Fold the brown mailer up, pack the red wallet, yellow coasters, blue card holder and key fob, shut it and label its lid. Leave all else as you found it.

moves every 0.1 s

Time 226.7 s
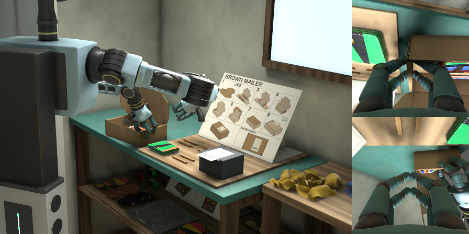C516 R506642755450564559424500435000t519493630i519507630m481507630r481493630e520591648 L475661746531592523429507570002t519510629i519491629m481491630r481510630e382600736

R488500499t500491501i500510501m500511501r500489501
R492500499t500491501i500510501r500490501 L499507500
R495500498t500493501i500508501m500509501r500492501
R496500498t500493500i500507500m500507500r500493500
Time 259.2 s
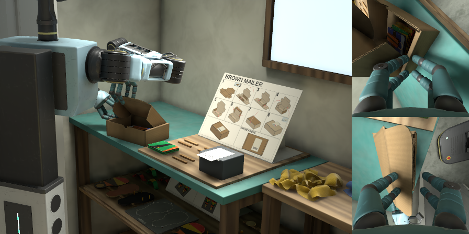C516 R450625758511598516439519423043t518470630i519529630m481527630r481472630e498583697 L435656793569571483431571516004t519511631i519490631m481490631r481510631e347605746

R509481512510500491500t500510499i500488498m500488498r500513498
R509485513508500493500t500500501i500502501m500504501r500496501
R510488514506500495500t500500501i500499501m500501501r500499501
R511490514505500496500t500498501i500503502m500505502r500495502
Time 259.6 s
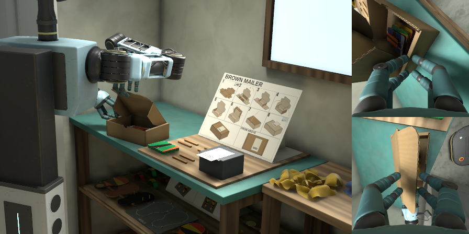C516 R453619763519595525441532426036t518473631i519525630m481525630r481475630e498579698 L435656793569571483431571516004t519511631i519490631m481490631r481510631e347605746

R511491515505500496500t500501500i500498500m500498500r500502500
R511491515505500496500t500506499i500491498m500491498r500509498
R511492513504500496500t500501500i500497500m500498500r500502500
R509493511504500497500t500506499i500490498m500491498r500509498
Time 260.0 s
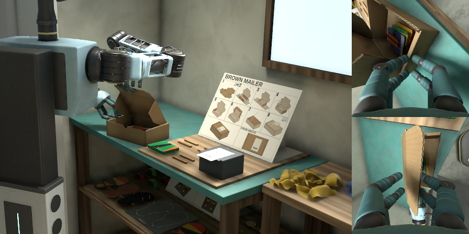C516 R457616768524592530443538427028t518477630i519521630m481521630r481480630e498577698 L435656793569571483431571516004t519511631i519490631m481490631r481510631e347605746

R507494508503500498500t500501500i500498500m500499500r500501500 Lt500499499
Rt500507499i500490498m500491498r500509498 Li500521491
Rt500499501i500505501m500504502r500496502
Rr500495502
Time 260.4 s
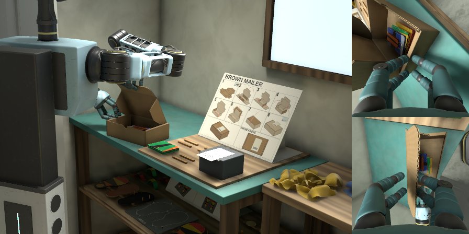C516 R459615769525591532443540428021t518480630i519517630m481517630r481483630e498577698 L435656793569571483431571516004t519510631i519490631m481490631r481510631e347605746

hold
Ri500503501
R500501501 Lt499499500
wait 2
R501501502501500499500
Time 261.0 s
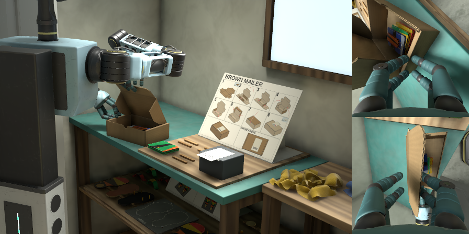C516 R459615769525591532443541428028t518478631i519522631m481521631r481478631e498577698 L435656793569571483431571516003t518510631i519490631m481490631r481510631e346605746

Rt500510500i500490500m500495500r500510500
Lt501500500
Rt500505500i500495500m500495500r500505500
Rt500503500i500495500m500495500r500504500
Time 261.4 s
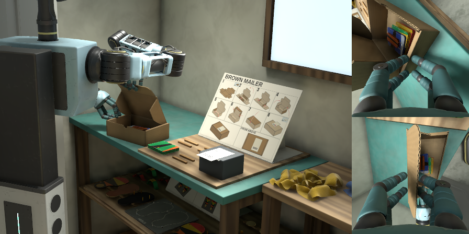C516 R459615770526591533444542429012t518486631i519515631m481517631r481486631e498577698 L435656793569571483431571516003t518510631i519490631m481490631r481510631e347605746

Rt500502500m500495500
Rt500503499i500495499m500496499r500504499
Rt500507497i500489496m500490496r500511496
Rt500501500i500499500m500498500r500501500
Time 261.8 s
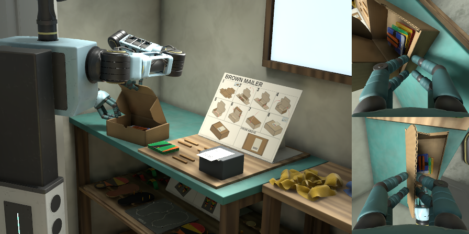C516 R459615770526591533444542429004t518490630i519510631m481511630r481491630e498577698 L435656793569571483431571516004t519510631i519490631m481490631r481510631e347605746

R501500502502500499500t500503501i500496501m500497501r500503501
R503499505505500496500t500499500i500498499m500500501r500501499 Lt500500501
R507499509509500493500t500505497i500489494m500491495r500510495
R510500513513500489500t500510494i500481489m500483490r500517490
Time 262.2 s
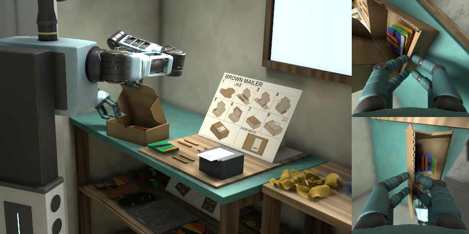C516 R460615771529588538445548431000t518492630i519508630m481509630r481492630e498576698 L435656793569571483431571516004t518510632i519490631m481490631r481510631e346605746

R513502516516500487500t500511495i500480489m500482490r500519490
R514506518518500485500i500482490m500485492
R514511518518500485500
R515515518518500485500i500483491 Lt501500499
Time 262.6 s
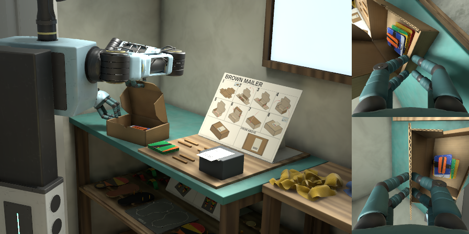C516 R464614776541575552453567442000t518493629i519506629m481507629r481493629e499577697 L435656793569571483431571516004t518510632i519490631m481490631r481510631e347605746

R515519519518500485500
R515522519518500485500
R515523519518500485500
R514524518518499485500
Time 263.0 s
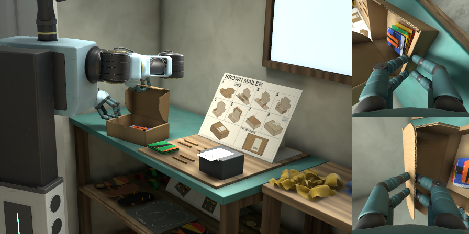C516 R470619783554549568469587462000t518493629i519507630m481507629r481493629e498581698 L435656793569571483431571516004t519511631i519490631m481490631r481510631e347605746

R513523516517499486500
R511521513515500488500 Lt499500500
R508518510513500489500
R506517508511500490500
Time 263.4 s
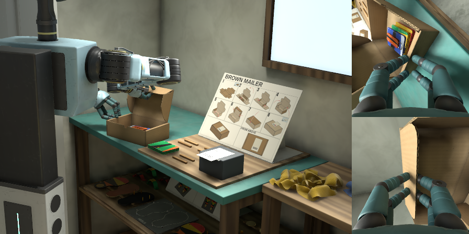C516 R474624789560525576484597481000t518493629i519507630m481508630r481493629e495586699 L435656793569571483431571516004t519511631i519490631m481490631r481510631e347605746

R505516507510500491500
R505515506508500493500i500481490m500483491
R504512504506500495500
R502509502
